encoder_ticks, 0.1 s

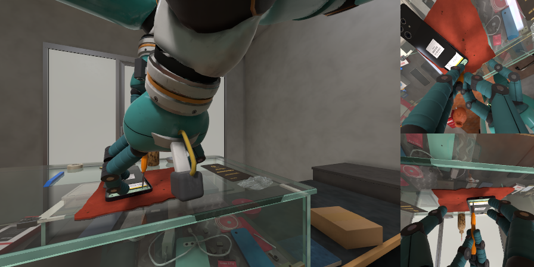R joints 123 49 -103 138 53 -75 30, 420 -51 46, 72 9 -69, -12 99 0, 75, tips 0 -47 146, 12 46 146, -12 45 147. L joints 114 26 -75 72 -75 97 -60, 461 -45 101, 1 5 -100, -66 -75 -4, 0, tips 0 1 141, 12 -13 156, -12 -10 155. Torso joints 484. Base. Head -22 0. Camera 191 -34 113, 92 -38 0, -38 -92 0
3446,2600,877,3616,2653,1198,2385,75,0,-47,146,12,46,146,-12,45,147,3340,2344,1196,2867,1194,3157,1363,0,0,1,141,12,-13,156,-12,-10,155,484,0,0,2048,1793,2048

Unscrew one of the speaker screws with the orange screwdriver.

3446,2600,877,3616,2653,1198,2385,75,0,-46,145,12,46,146,-12,46,146,3351,2338,1179,2848,1212,3150,1611,0,0,-7,140,12,-14,156,-12,-7,154,484,0,0,2048,1793,2048
